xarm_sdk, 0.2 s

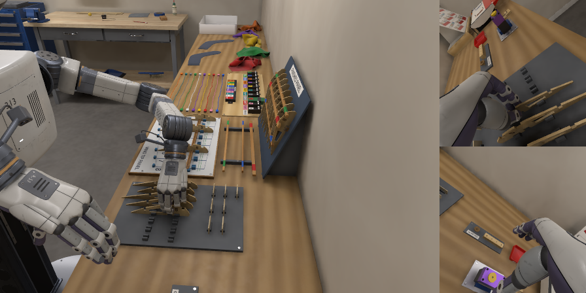R 450 -396 263, 0 -1 -100, 100 0 0, 96, tips 15 -12 123, 21 106 124, 4 106 125, -13 107 122, -28 104 102. L 507 -71 31, 0 -5 -100, 0 100 -5, 0, tips 15 -39 125, 24 -54 126, 6 -54 125, -10 -40 66, -21 -39 59. Base. Camera 691 -707 646, -6 84 -54, 100 7 1
right.set_servo_cartesian([450.0, -396.4, 262.8, 179.8, 0.4, 90.0])
right.set_gripper_position(850)
right.move_thumb(14.9, -12.0, 123.1)
right.move_index(21.1, 105.6, 124.2)
right.move_middle(3.9, 106.3, 125.3)
right.move_ring(-12.5, 106.7, 121.6)
right.move_little(-28.1, 104.4, 102.2)
left.set_servo_cartesian([506.7, -70.7, 30.9, -177.0, -0.1, -179.8])
left.set_gripper_position(3)
left.move_thumb(15.0, -38.5, 124.9)
left.move_index(23.8, -53.6, 126.1)
left.move_middle(6.3, -54.2, 125.5)
left.move_ring(-9.6, -40.1, 65.7)
left.move_little(-21.5, -39.3, 59.3)
base.move(0.0, 0.0, 0.0)

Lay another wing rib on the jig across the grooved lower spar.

right.set_servo_cartesian([449.9, -396.6, 262.8, 179.8, 0.4, 90.0])
left.set_servo_cartesian([506.7, -70.7, 31.9, -177.0, -0.1, -179.8])
left.set_gripper_position(0)
left.move_thumb(17.0, -53.5, 118.9)
left.move_index(21.8, -45.6, 123.1)
left.move_middle(5.3, -48.2, 122.5)
left.move_ring(-9.6, -40.0, 62.8)
left.move_little(-20.5, -39.3, 56.3)
base.move(0.0, 0.2, 0.0)
